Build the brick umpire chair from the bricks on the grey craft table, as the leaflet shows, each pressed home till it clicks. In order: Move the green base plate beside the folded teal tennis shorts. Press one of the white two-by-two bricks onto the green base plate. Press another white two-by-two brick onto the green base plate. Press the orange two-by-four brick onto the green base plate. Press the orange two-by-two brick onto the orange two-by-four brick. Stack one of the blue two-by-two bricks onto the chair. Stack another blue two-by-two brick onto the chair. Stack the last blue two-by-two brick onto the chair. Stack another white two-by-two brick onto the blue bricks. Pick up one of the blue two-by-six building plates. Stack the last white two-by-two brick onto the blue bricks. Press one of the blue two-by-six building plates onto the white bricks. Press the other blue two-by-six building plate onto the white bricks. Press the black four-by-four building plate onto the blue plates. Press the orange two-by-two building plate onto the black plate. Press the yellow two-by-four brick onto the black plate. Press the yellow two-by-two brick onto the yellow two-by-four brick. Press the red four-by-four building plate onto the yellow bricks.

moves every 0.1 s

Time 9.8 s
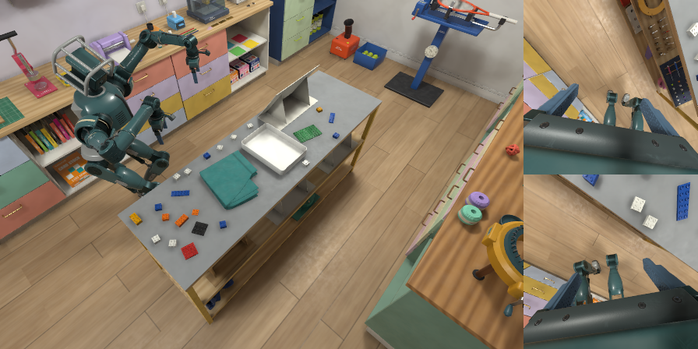C553 R368781525500600499504499400110e337738458 L401763634500600500505500400110e333721664

hold
R500497500 L500497500
R500491500e500491500 L500491500e500491500
R500483500e500482500 L500483500e500482500
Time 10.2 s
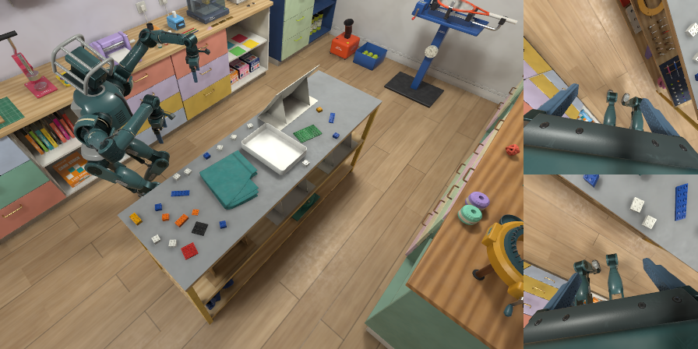C553 R368779525499600499504499400110e337736459 L401761634500600500505500400110e333719663

R500477500e500478500 L500477500e500478499
R500475500e500478501 L500475500e500479499
R500478500e500479500 L500477500e500480499
R500480500e500480500 L500480500e500480500
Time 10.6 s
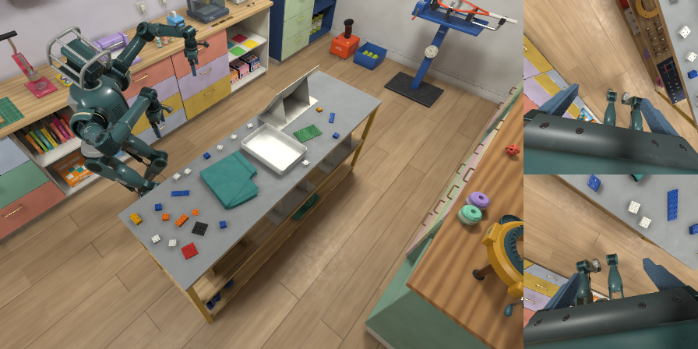C553 R368768525500600499505499400110e337727459 L401750634501600500505500400110e333710663

R500481500e500481500 L500481500e500480500
R500485500e500482499 L500485500e500482501
R500493500e500488499 L500493500e500488502
Re500496499 L500499500
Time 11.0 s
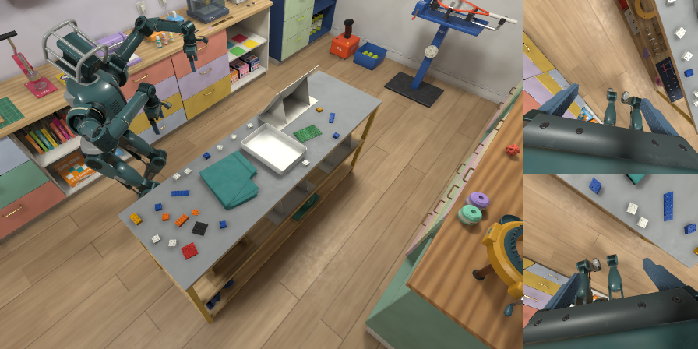C553 R368763525500600499505499400110e337719458 L401745634500600500505500400110e333702664

hold
R500499500
hold
hold
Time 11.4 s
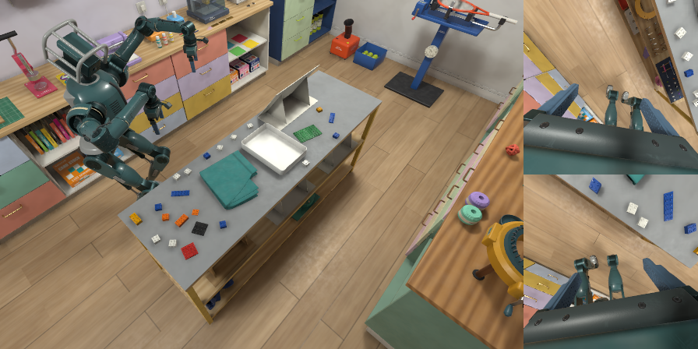C553 R368763525500600499504499400110e337719458 L401745634500600500505500400110e333702664

B503502497
B510506490
B519511482
B528516475
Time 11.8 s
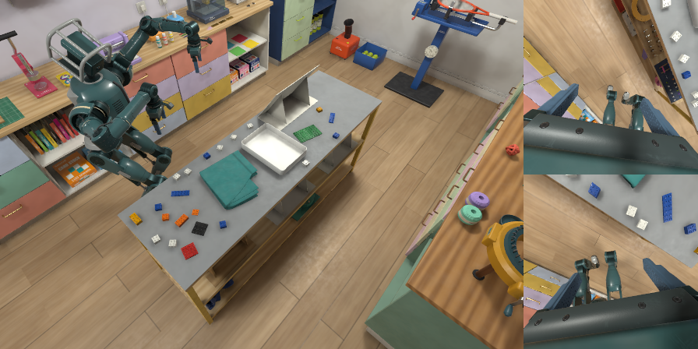C553 R371762525500600499501499400110e338719459 L409745633501600500501500400110e339702664

B536520469
B542524462
B548527456
B553529452
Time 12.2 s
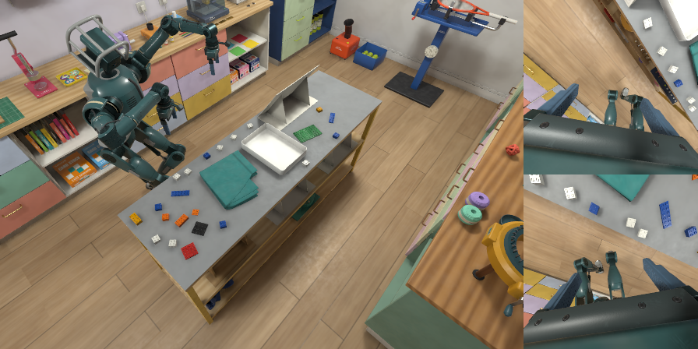C553 R385762525500600499488499401110e343719463 L435745627501600500489500401110e368702667

B556530450
B558531447
B558531447
B558531448
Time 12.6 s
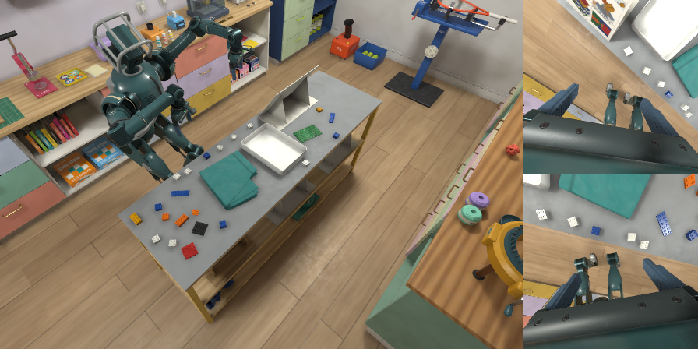C553 R402762521499600499472499404110e351719467 L469745614500600500473500404110e408702664

B556530450
B552528453
B547526457
B541523462
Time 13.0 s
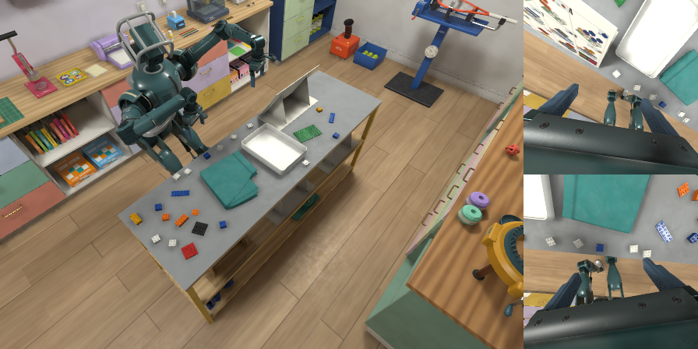C553 R416763516499600499460499408110e359719469 L493745600500600500461500408110e444702656

B535520467
B527516475
B520511482
B511506490
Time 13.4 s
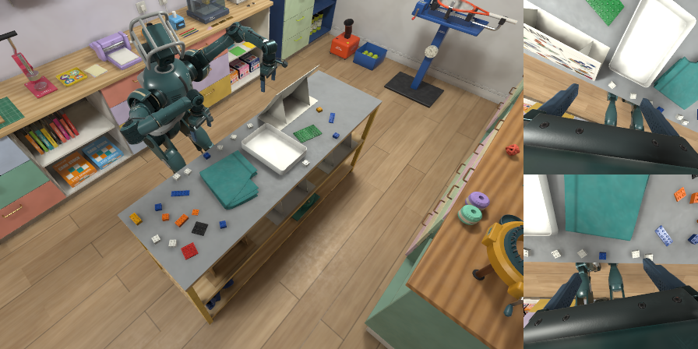C553 R424763512499600499453499412110e363719470 L509745588500600500453500412110e464702649

hold
hold
hold
hold
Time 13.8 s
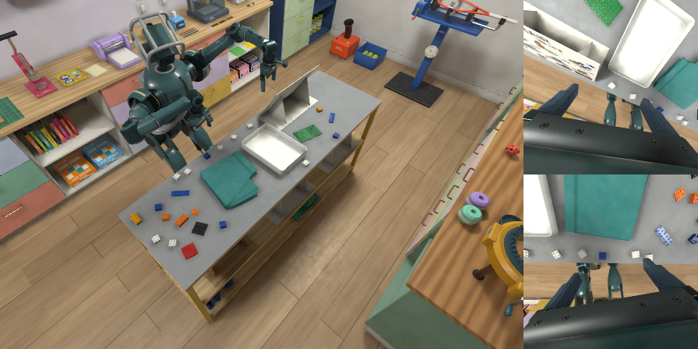C553 R424762512499600499452499412110e363719470 L508745588501600500453500412110e465702649

hold
hold
L503489507500506500500
L507479516500512501500
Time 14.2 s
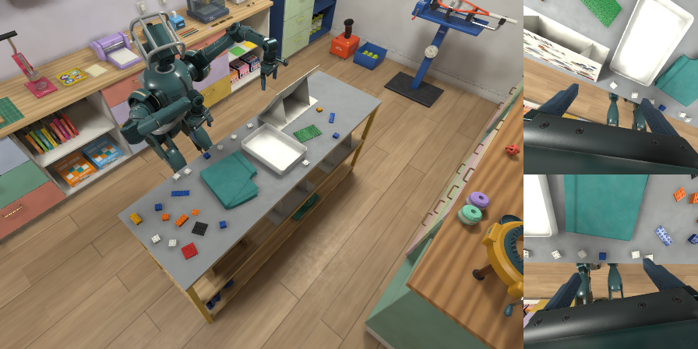C553 R424763512499600499452499412110e363719470 L509743589501600500449500414110e465702649

L511476527500517501500
L515477537500520500500
L517480541500521500500e497499516
L516484539500520500500e497500513
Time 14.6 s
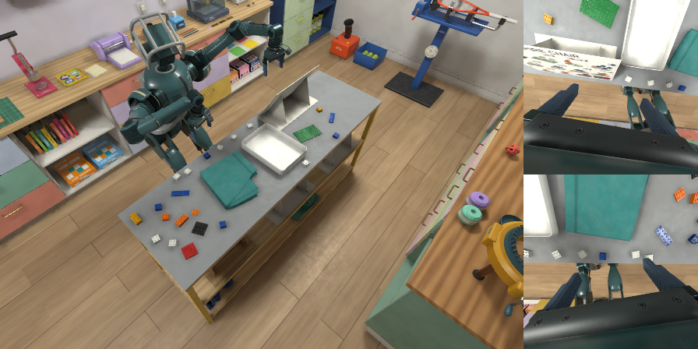C553 R424762512499600499452499412110e363719470 L516732606500600500425499434110e464702654

L513492532500516500500e499503512
L510499523500512500500
L506501512501507500500
hold
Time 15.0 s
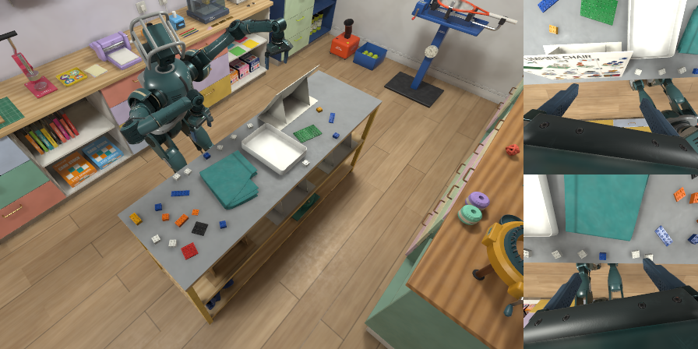C553 R424762512499600499452499412110e363719470 L519731615499600500415499447110e464704658

hold
L500500500
hold
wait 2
B500500501
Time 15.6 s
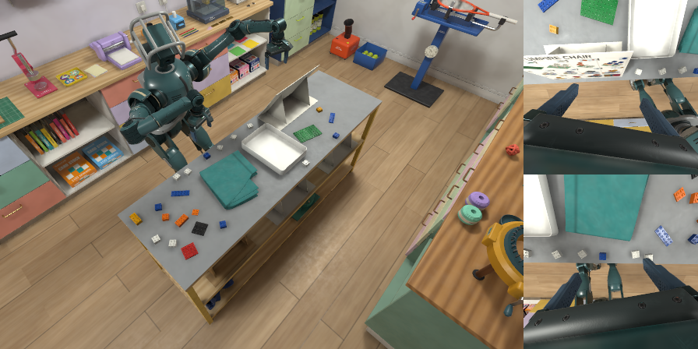C553 R424763512499600499452499412110e363719470 L519731615500600500415500447110e464704658

B500501504
B501503507
B501504509
B502504511
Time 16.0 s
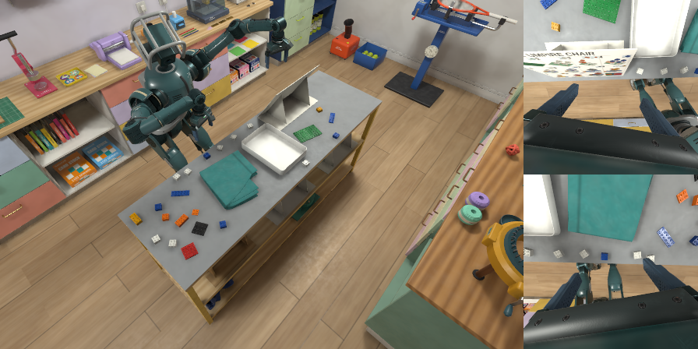C553 R426762513499600499454499411110e367719471 L519731618500600500416500445110e463704661

B502505513
B502506514
B502506515
B503506516
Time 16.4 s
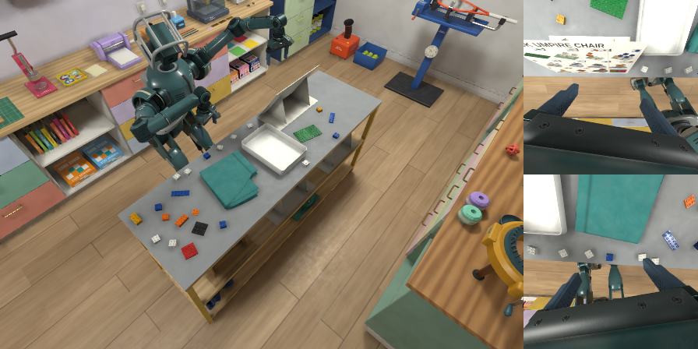C553 R432762518499600499458499409110e374719473 L520731627500600500419500441110e463704667

B503506516
B503506516
B502506516
B502506515
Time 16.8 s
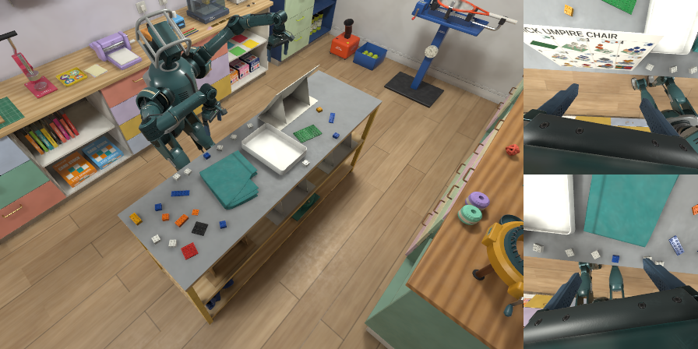C553 R438763524499600499463499407110e383719476 L521731637500600500422500437110e461704673

B502505513
B502504511
B501504509
B501503507
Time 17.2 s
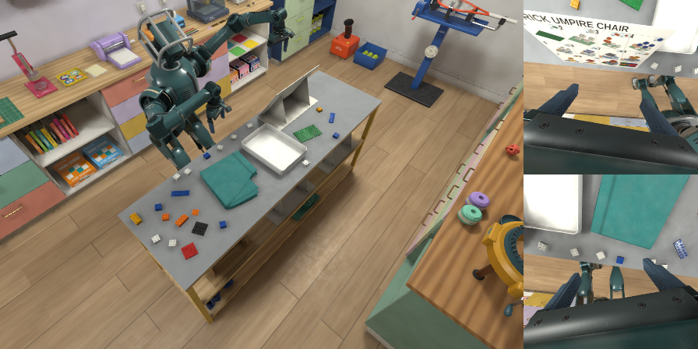C553 R442763528499600499466499406110e389719478 L521731644500600500424500435110e460704678

B501502504
hold
hold
B500500501
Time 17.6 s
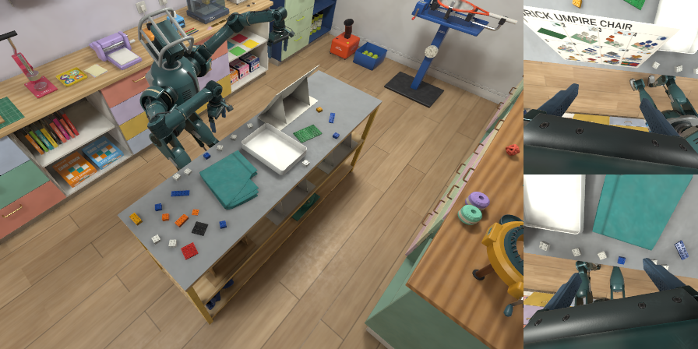C553 R443763529499600499467499406110e390719478 L521731645499600500425500434110e460704679

hold
B500501502
B500501503
B501501504
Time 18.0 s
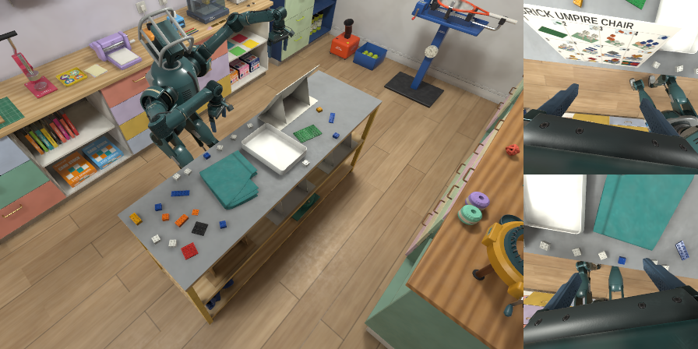C553 R444763530499600499467499406110e391719479 L521731646500600500425500434110e460704680

B501501504
B501502504
B500502505
B501502505
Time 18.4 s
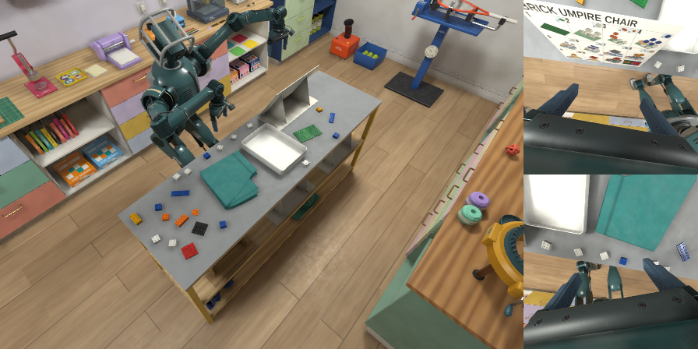C553 R445763531499600499468499405110e393719479 L521731649500600500426500433110e459704682

B501502506
B501503506
B501503506
B501503507
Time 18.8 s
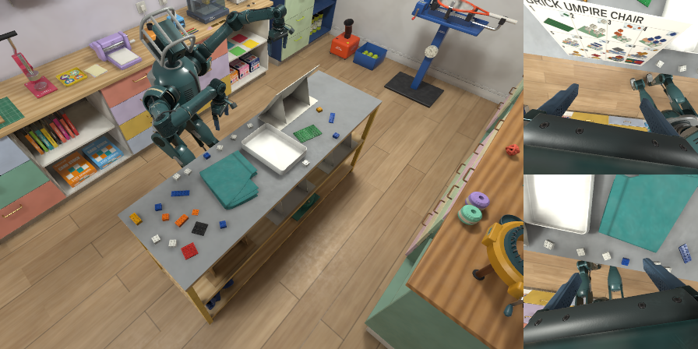C553 R447763533499600499470499405110e396719481 L521731652500600500427500432110e459704684

B501503508
B501503508
B501503507
B501503508
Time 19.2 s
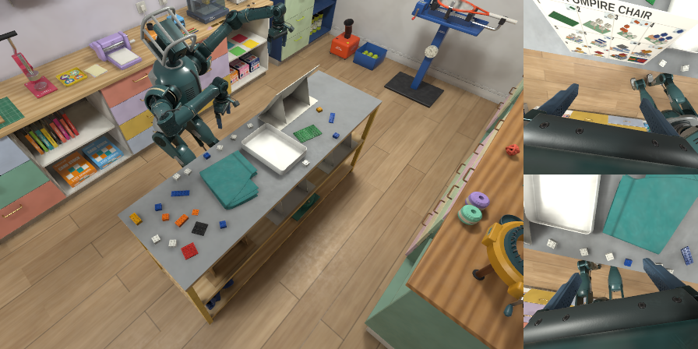C553 R450762536499600499472499404110e400719483 L520731657500600500429500430110e458704688

B502503508
B502503508
B501503509
B501503509
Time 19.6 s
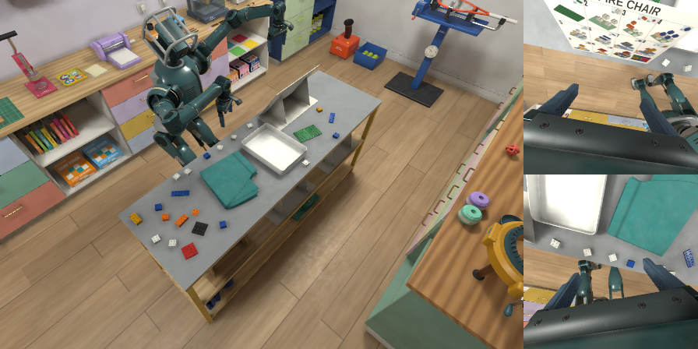C553 R453763540499600499475499403110e404719485 L520731662499600500431500428110e456704691

L499500500 B501504509
B501504509
B502503509
B502503508
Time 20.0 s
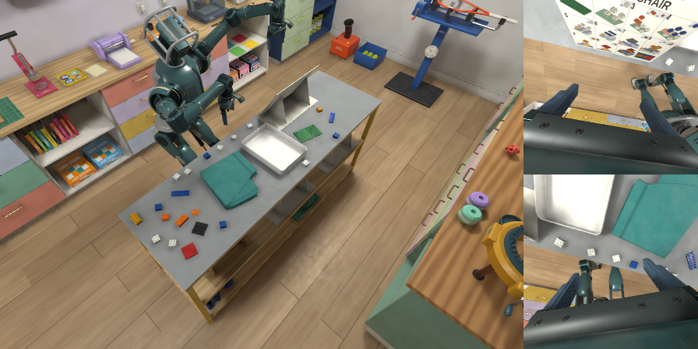C553 R455762543499600499477499403110e409719487 L519731667500600500433500426110e455704695

B501503508
B501503508
B501503508
B501504508
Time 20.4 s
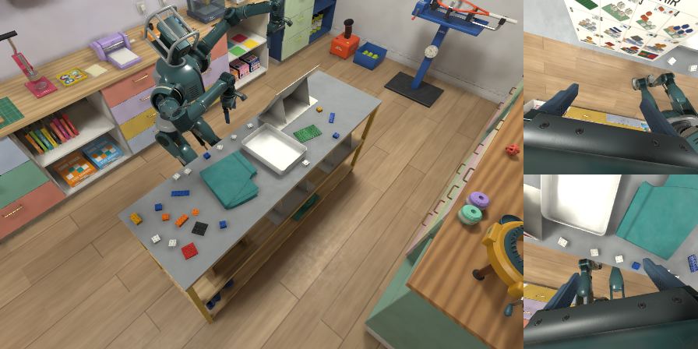C553 R458762546499600499480499402110e412719489 L519731672500600500435500424110e454704698

B501503508
B502503508
B502503507
B501503506
